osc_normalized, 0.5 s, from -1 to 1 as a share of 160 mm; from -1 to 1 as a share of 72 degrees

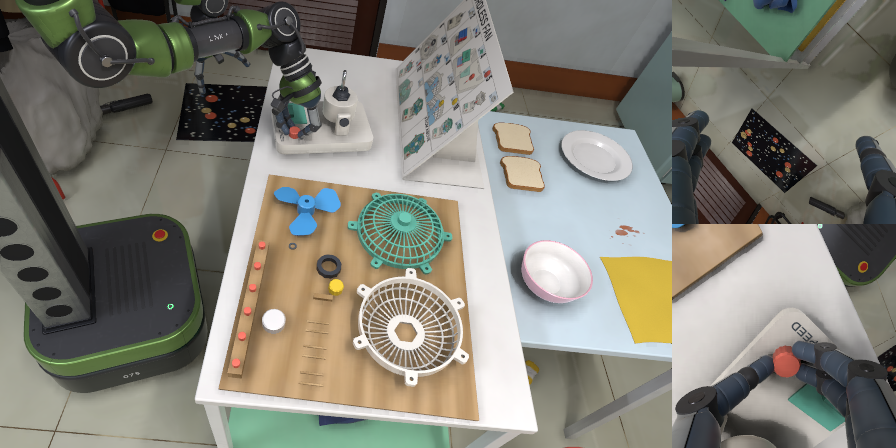R 514 -100 851, -3 4 -100, -65 76 5, 16, tips 0 -16 144, 12 16 146, -12 17 146. L 420 308 719, 37 11 -92, -89 -25 -39, 126, tips 0 75 145, 12 -74 147, -12 -74 147. Base. Camera 258 -885 1578, 28 55 -79, 94 -32 11

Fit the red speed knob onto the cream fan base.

[0.000, 0.003, 0.001, 0.000, 0.000, 0.000, 0.62, 0.000, -0.142, 0.049, 0.000, 0.121, 0.036, 0.000, 0.128, 0.038, 0.000, 0.000, 0.000, 0.000, 0.000, 0.000, -1.00, 0.000, 0.000, 0.000, 0.000, 0.000, 0.000, 0.000, 0.000, 0.000, 0.000, 0.000, 0.000]
